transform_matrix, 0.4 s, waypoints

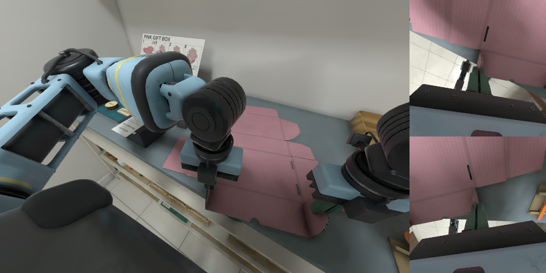R 422 -130 62, 1 0 -100, 22 -98 0, 2. L 367 103 61, -1 0 -100, 22 -98 -1, 2. Base. Head 27 43. Camera 216 38 372, 65 34 -69, 46 -89 0
right matrix: 0.976 0.218 0.012 0.422 0.218 -0.976 0.000 -0.130 0.011 0.003 -1.000 0.062; gripper: 0.002
left matrix: 0.976 0.216 -0.012 0.367 0.216 -0.976 0.004 0.103 -0.010 -0.007 -1.000 0.061; gripper: 0.002
base: 0.000 0.000 0.000
head: 0.479 0.755

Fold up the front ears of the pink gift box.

right matrix: 0.993 0.117 0.008 0.407 0.117 -0.993 0.008 -0.115 0.009 -0.007 -1.000 0.062; gripper: 0.030
left matrix: 0.994 0.107 -0.010 0.377 0.107 -0.994 0.002 0.122 -0.010 -0.003 -1.000 0.061; gripper: 0.030
base: 0.000 0.000 -0.001
head: 0.467 0.754
